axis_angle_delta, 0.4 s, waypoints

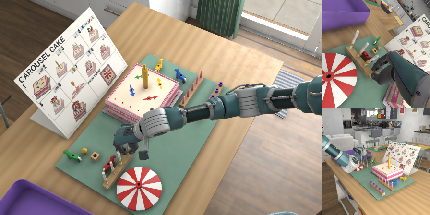R 618 -330 72, -1 -1 -100, 93 -36 0, 6, tips 16 35 124, 23 54 125, 7 58 125, -10 40 61, -21 40 55. Base. Camera 595 235 1143, -10 -56 -82, -99 17 0

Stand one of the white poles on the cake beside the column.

position: 0.0 -0.1 3.8; rotation: 0.78 -0.31 0.55 0.1; gripper: 0.0; thumb: 0.0 0.8 -0.2; index: 0.0 -0.3 -0.1; middle: 0.0 -0.5 -0.2; ring: 0.0 0.1 -0.3; little: 0.0 0.1 -0.2
base: 0.0 0.0 0.0
